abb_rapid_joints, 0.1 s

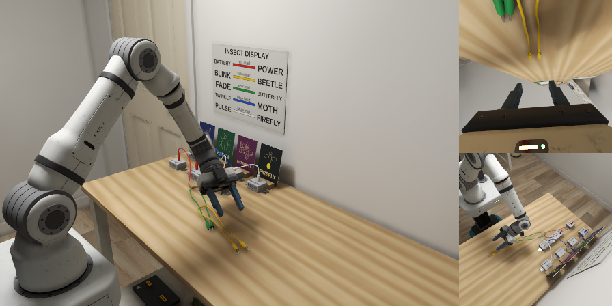R joints -7 40 109 -53 73 -30, 511 -116 923, -25 -80 -55, 96 -29 0, 55. Torso joints 492. Base. Camera -136 -766 1465, 65 66 -37, 71 -71 -1
MoveAbsJ [-7.0,40.2,108.9,-53.0,72.8,-29.7], vmax, fine, tool0;
g_MoveTo 55.4;
Set_torso [492.4];
Set_base [0.0,0.0,0.0];

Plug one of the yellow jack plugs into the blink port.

MoveAbsJ [-6.0,40.7,109.7,-54.3,71.7,-28.9], vmax, fine, tool0;
Set_base [-0.2,0.0,0.0];
